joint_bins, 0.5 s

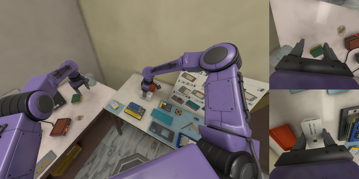R joints 128 28 24 93 -33 -59 3, 539 -257 64, 0 0 -100, -67 74 0, 55. L joints 109 -3 3 38 22 -84 71, 680 206 106, 0 0 -100, -68 74 0, 65. Torso joints 714. Base. Head -18 48. Camera 125 -25 629, 64 -21 -74, -31 -95 0

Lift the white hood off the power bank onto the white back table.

121 126 127 125 126 133 126 196 128 128 128 128 128 128 128 176 128 128 128 128 128 128
